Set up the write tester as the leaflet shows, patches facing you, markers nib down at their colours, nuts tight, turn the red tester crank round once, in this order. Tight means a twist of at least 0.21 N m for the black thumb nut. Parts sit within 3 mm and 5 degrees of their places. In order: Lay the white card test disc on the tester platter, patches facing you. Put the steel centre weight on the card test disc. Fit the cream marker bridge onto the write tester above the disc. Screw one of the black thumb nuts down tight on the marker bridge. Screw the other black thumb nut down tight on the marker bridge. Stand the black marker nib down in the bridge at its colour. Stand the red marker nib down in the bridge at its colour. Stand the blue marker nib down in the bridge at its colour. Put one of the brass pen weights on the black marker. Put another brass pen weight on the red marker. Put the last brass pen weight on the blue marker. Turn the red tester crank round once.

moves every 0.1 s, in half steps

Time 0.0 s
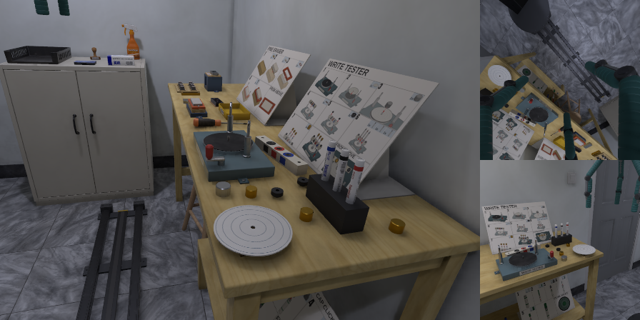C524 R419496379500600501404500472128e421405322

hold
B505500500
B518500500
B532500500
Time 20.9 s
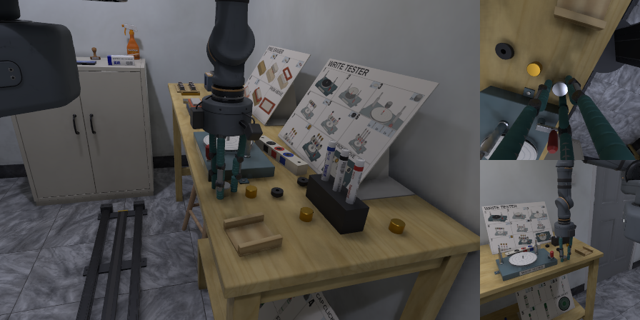C524 R497578393500600500481500402034e494446384

R500500500500500500465
hold
R500498500
R500488500
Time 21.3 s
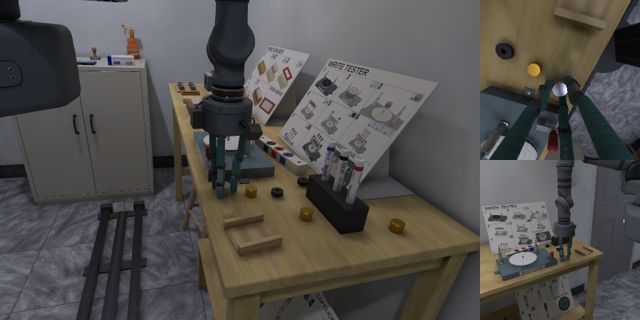C524 R497578393500600500481500402033e494446384

R500474502
R499448518
R498428534
R496438534498502500500
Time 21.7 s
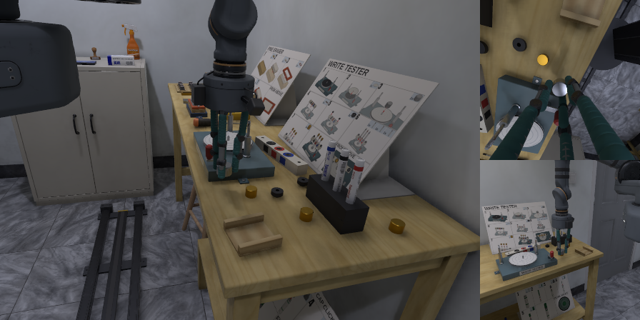C524 R497566397500600501481501402033e494435387

R495456528
R496464524
R498464522
R500472522
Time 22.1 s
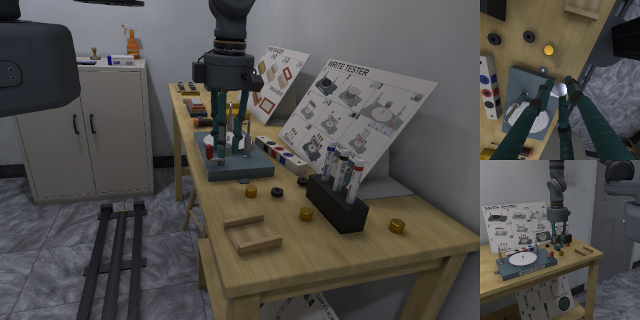C524 R497557403500600501480501402033e492426394

R498484522
R495490517
R495490515
R499490514e484494511
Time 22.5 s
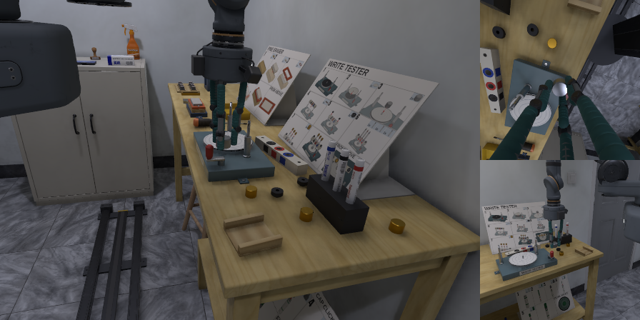C524 R496555407500600501480501402033e490423398

R503490515
R503490515
R499492514
R499492516
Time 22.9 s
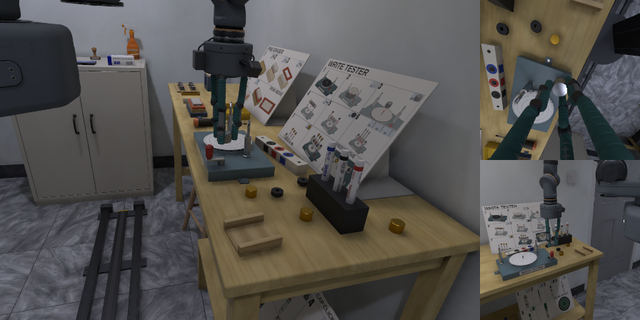C524 R496553411500600500480500402033e487422399

R498490530
R496492562500502500500
R496496589
R494498597
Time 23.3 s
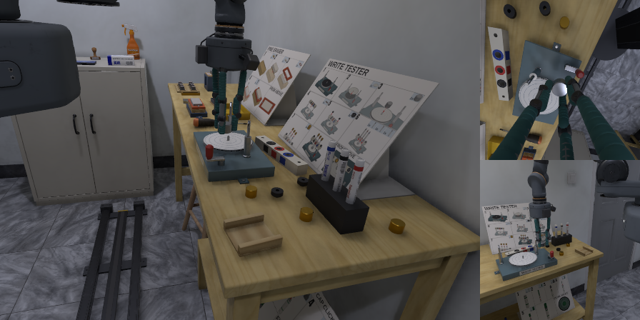C524 R495552425500600500479500402033e482423404

R494502597
R495508593502502498500
R494522586
R496544577
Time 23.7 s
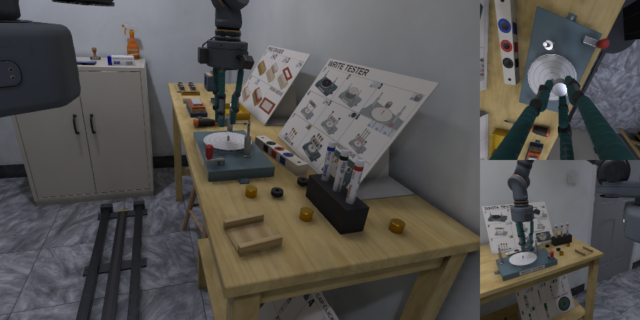C524 R494556445500600500478500402033e478431415

R497550558
R499530528
hold
hold
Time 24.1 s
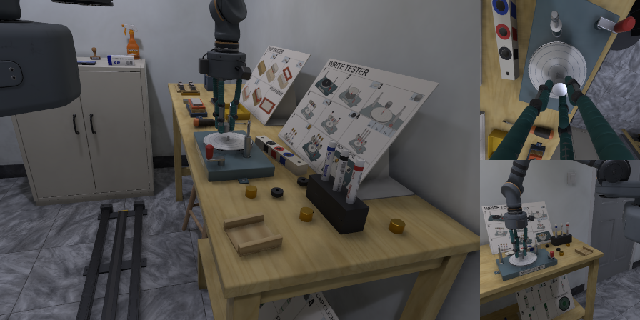C524 R493561451500600501478501402033e478439420

hold
R502500500
hold
hold
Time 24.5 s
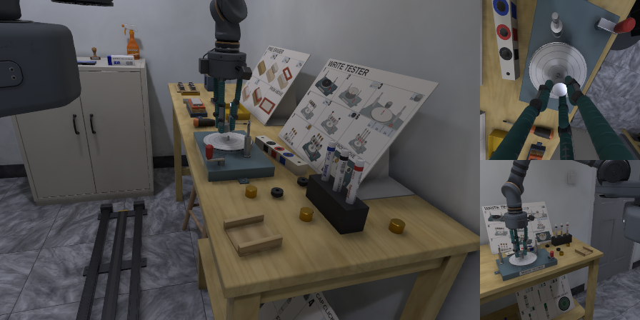C524 R494561451500600501479501402033e478439420

hold
hold
hold
R510502492
R519506485
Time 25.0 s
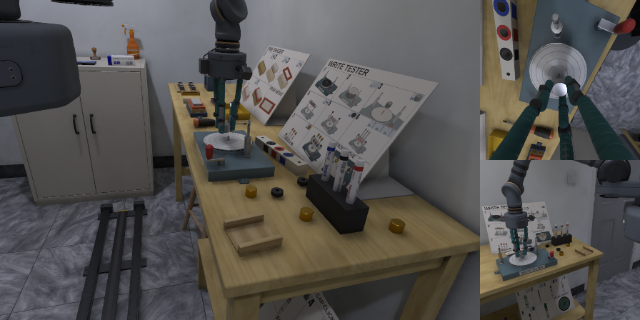C524 R494561450500600501479501402033e478439420

R519508485
R512508490
hold
hold
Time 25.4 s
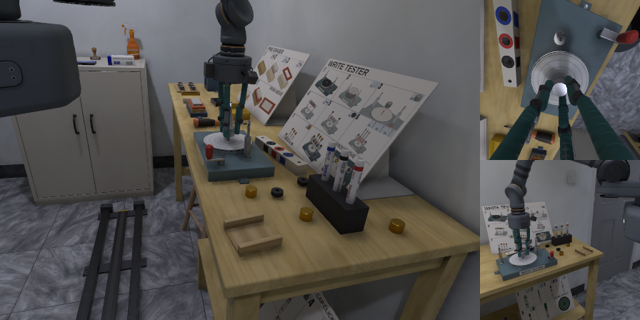C524 R497563448500600501479501402033e481440419

hold
hold
R502504500
R500506500
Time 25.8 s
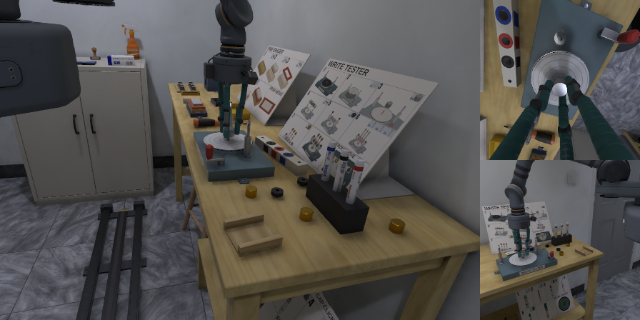C524 R497564448500600500479500402033e481440419

R500506500
R500506500
R500504500
hold
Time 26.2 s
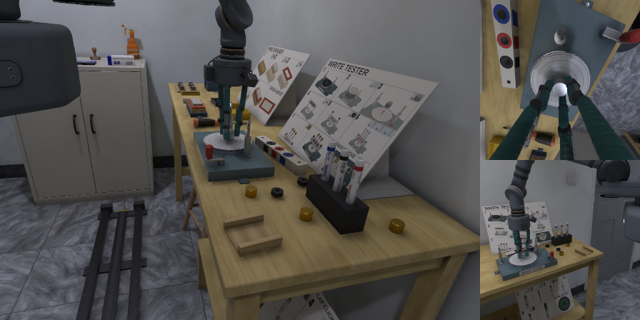C524 R497565448500600501479501402033e481441419

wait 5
R498500498
hold
hold
R500506500
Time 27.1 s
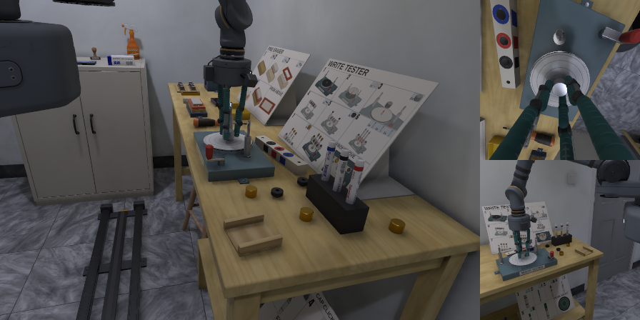C524 R497565448500600501479501402033e481441419

R500512500
R500512500
R500508500
hold
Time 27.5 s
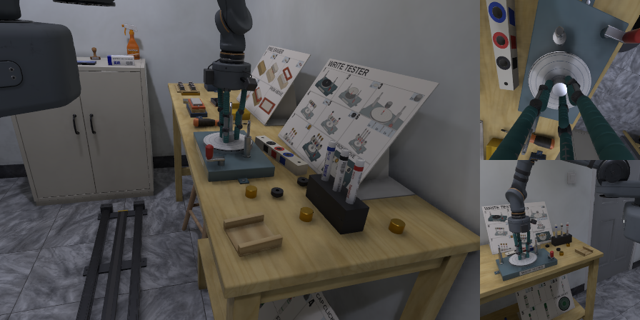C524 R497567448500600501479501402033e482443420

hold
R500502500500500500511
hold
hold
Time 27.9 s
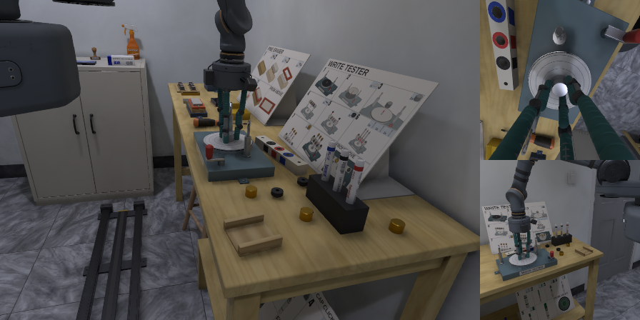C524 R497567448500600501479501402037e482443420

hold
hold
hold
R500486500
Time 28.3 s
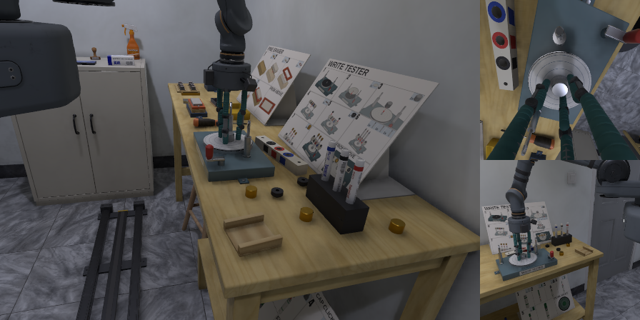C524 R497567448500600501478501402044e482443420

R500460500
R519446497500514500522
R554452496498538500500
R584472497498554502500
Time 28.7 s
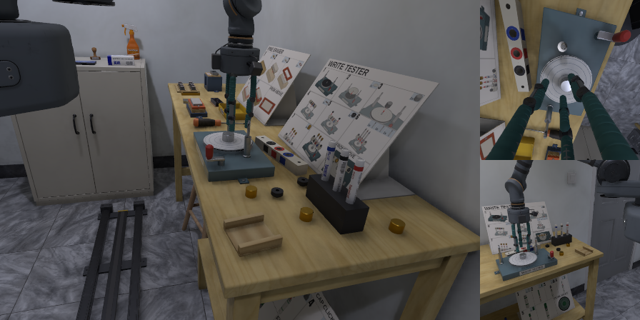C524 R505557447501600500461501408052e483437416

R598492498500556502500
R598508498500556500500
R594520499500558498500
R588536498500558498500
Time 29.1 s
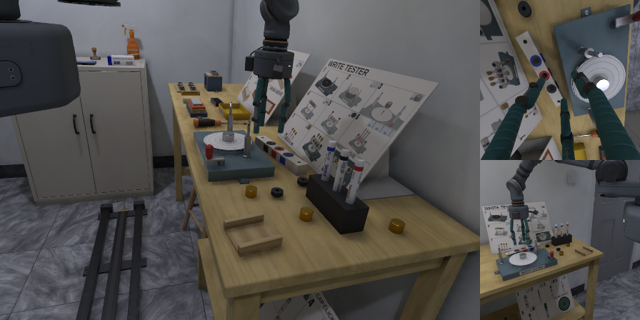C524 R528561447500600500421500438066e498451412

R582552499500558498500
R561546499502544498500
R528522501502522498500
hold
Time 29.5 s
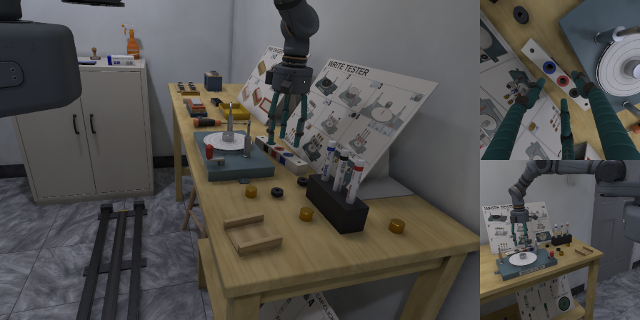C524 R536567446500600500410500456066e502460411

hold
hold
R502502500
hold
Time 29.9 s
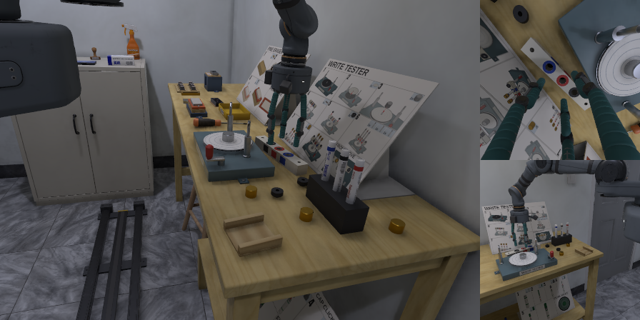C524 R536567446500600500410500456066e502460411

hold
hold
hold
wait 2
R502518502
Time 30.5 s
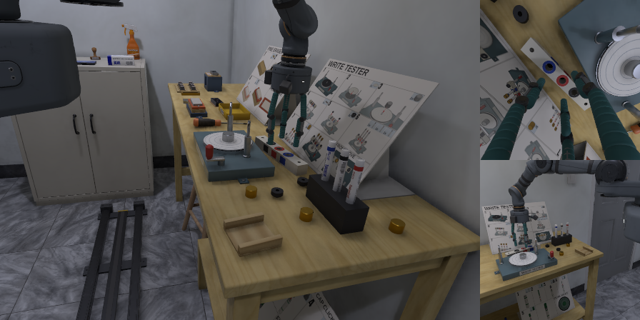C524 R536567446500600501410500456066e502460411

R501536504500498500500
R502544502
R502540500
R500526500
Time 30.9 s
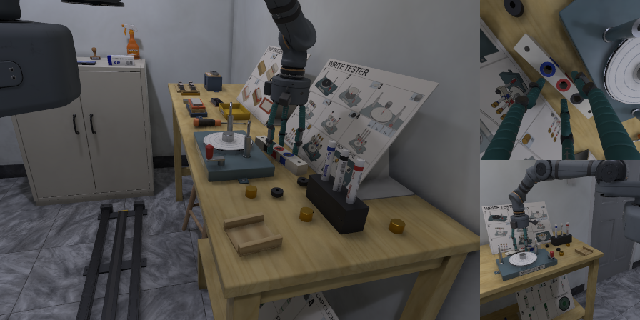C524 R537575447500600500411500455066e503468411

R500512502
R500504502
hold
hold
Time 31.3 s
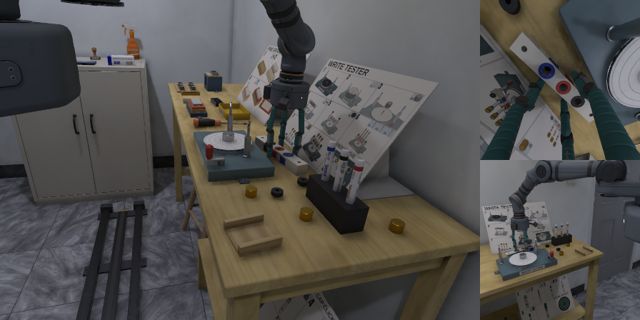C524 R536577447500600500411500455066e503469412

R500500500500500500460
R500500500500500500460
R500500500500500500460
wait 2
R500500500500500500460
R500500500500500500460
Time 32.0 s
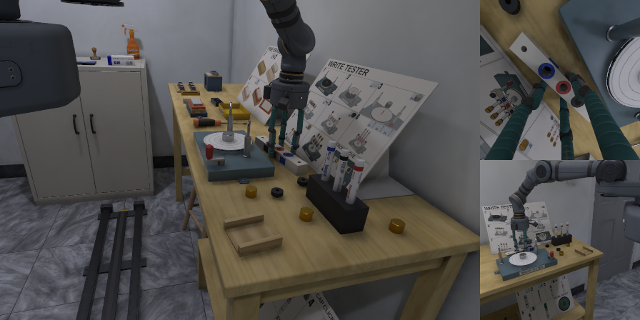C524 R536577447500600500411500455050e503469412

R500500500500500500460
R500500500500500500490
R500500500500500500490
R500498500500500500490
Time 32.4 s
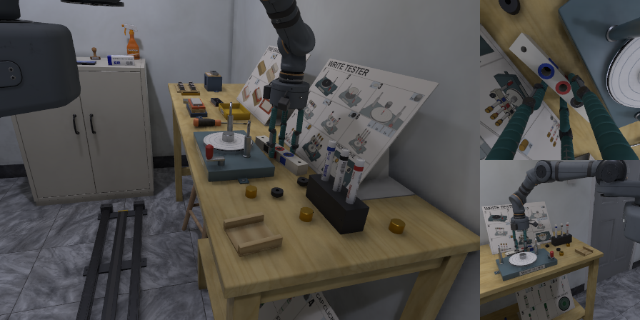C524 R536577447500600500411500455049e503469412

R500486500
R498470502
R485444505500506500500
R468424510500510500500
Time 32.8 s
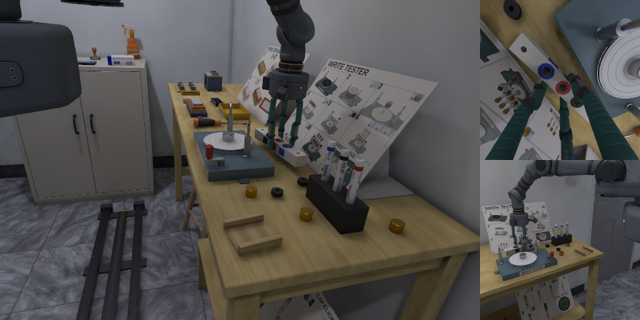C524 R534569448500600501409501458049e502462412

R459416513498512500500
R457420514498512502500
R452426515498512502500
R446430518500514502500
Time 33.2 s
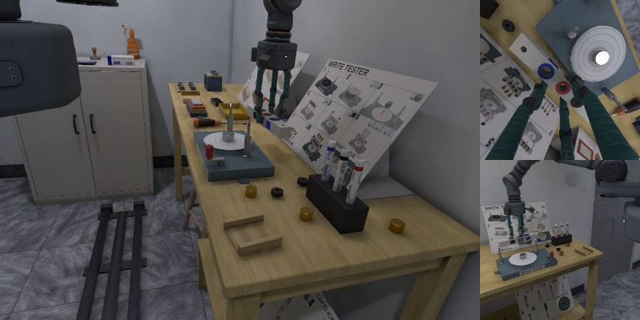C524 R524552451501600501406501466049e494446413

R437436521500514500500
R437446519498510500500
R461468511498506502500
R489490504
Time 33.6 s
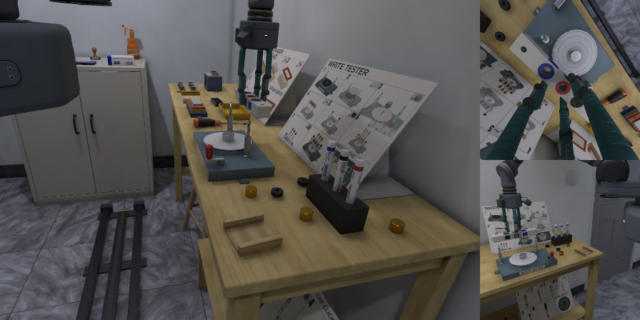C524 R514542455501600500404501473049e485437414

hold
hold
hold
hold
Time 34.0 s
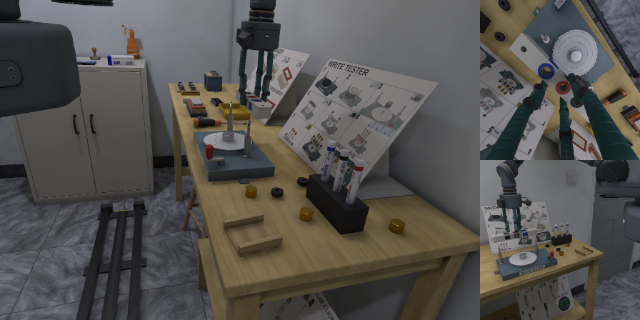C524 R514543455500600500404500473049e485437414

hold
hold
R481500494
R461502489500498500500
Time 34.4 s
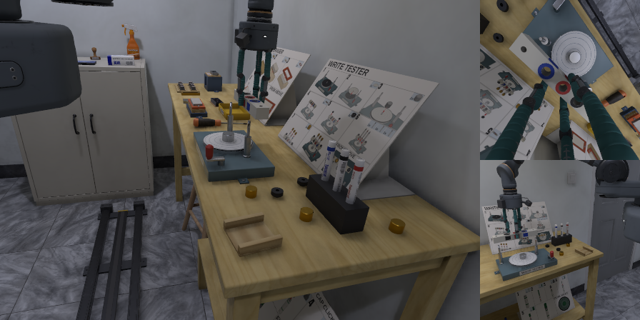C524 R512543454500600500404500473049e484436414

R459504488
R469504492
R485504495
hold
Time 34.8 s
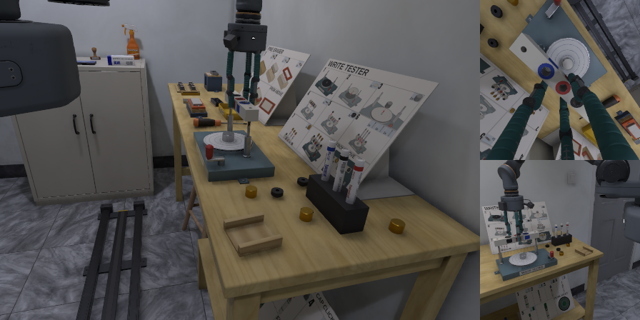C524 R506544453500600500404500472049e480433414

hold
hold
R498502500
R500506500
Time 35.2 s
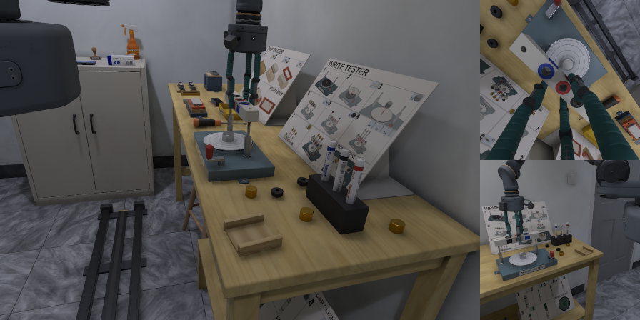C524 R506545453500600500404500472049e481433414

R500508500
R500506500e493506505
R500502500
hold
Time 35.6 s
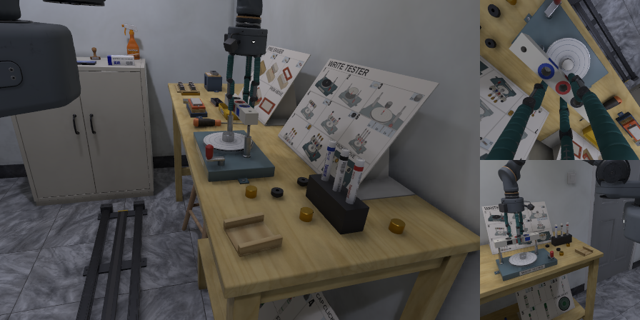C524 R506546453500600500404500472049e480435415

R500498500
hold
R500502500
R500514500
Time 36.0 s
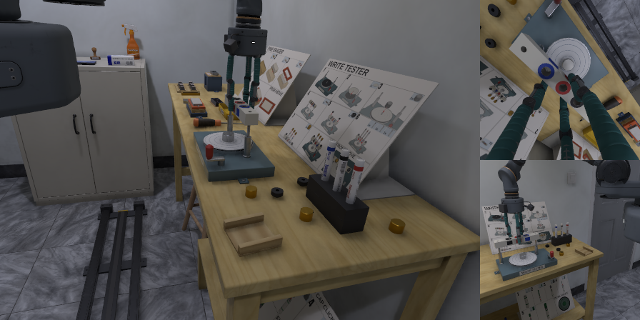C524 R506547453500600500404500472049e480435415

R500526500
R500534500
R500532500
R500524500
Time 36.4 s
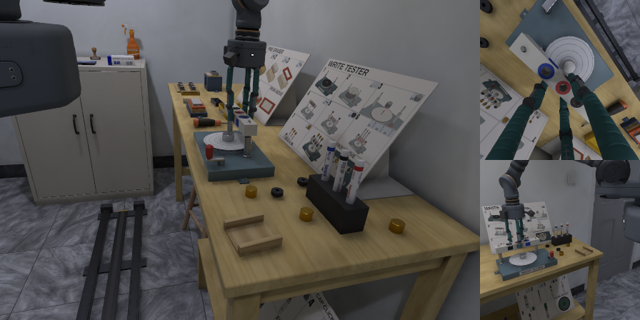C524 R506554453500600500404500472049e481439417

R500516500
hold
hold
R500504500500500500512
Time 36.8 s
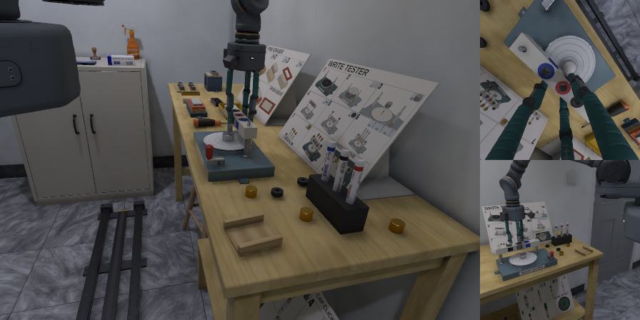C524 R506556453500600500404500472050e482440418

hold
hold
hold
R498494500
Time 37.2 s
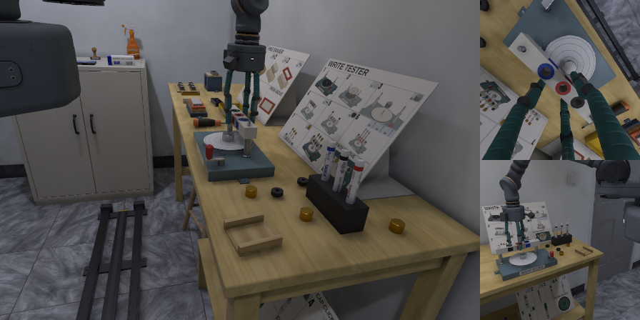C524 R506556453500600500404500472061e482441418

R500466500
R505442495500498500481
R532448471500490500500
R563470445500482500500
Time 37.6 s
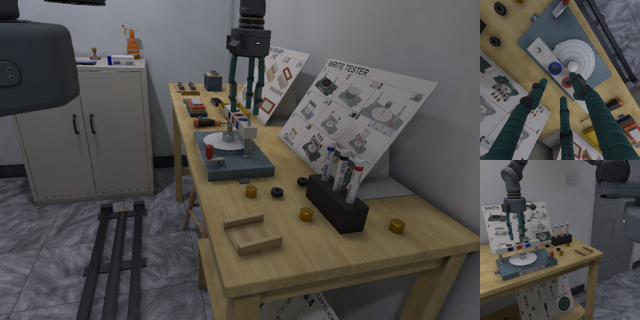C524 R510546449501600501406501467052e482434414

R580486434500480502500
R578500431500478502500
R566520431500478500500
R558538429500478500500
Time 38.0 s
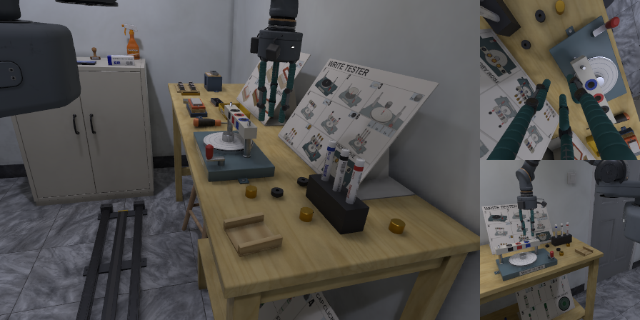C524 R527548433500600501412500452042e494433404

R554552431500478500500
R551560432500480500500
R547564432500480500500
R547562434500480498500
